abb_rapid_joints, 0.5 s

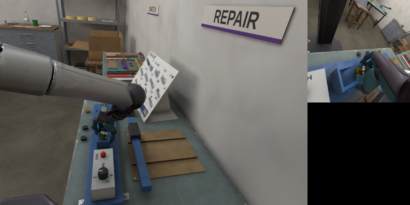R joints 50 98 68 73 123 -82 62, 484 -55 66, -1 0 -100, -69 72 0, 9, tips 16 30 107, 18 64 108, 6 44 63, -10 42 57, -22 42 51. Torso joints 849. Base. Camera 496 -621 511, 25 86 -45, 97 -24 8
MoveAbsJ [49.8,98.2,67.7,73.5,123.4,-81.7,61.8], vmax, fine, tool0;
g_MoveTo 9.5;
Set_thumb [16.0,29.6,106.5];
Set_index [18.3,63.9,108.2];
Set_middle [6.4,44.2,63.3];
Set_ring [-10.3,41.6,56.8];
Set_little [-21.8,41.8,51.1];
Set_torso [848.5];
Set_base [0.0,0.0,0.0];

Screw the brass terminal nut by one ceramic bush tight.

MoveAbsJ [51.2,98.5,67.9,74.3,123.8,-79.9,64.6], vmax, fine, tool0;
g_MoveTo 13.2;
Set_thumb [15.7,26.0,106.5];
Set_index [18.1,67.0,108.2];
Set_middle [6.4,45.1,62.4];
Set_ring [-10.5,41.8,56.7];
Set_little [-21.3,41.5,51.2];
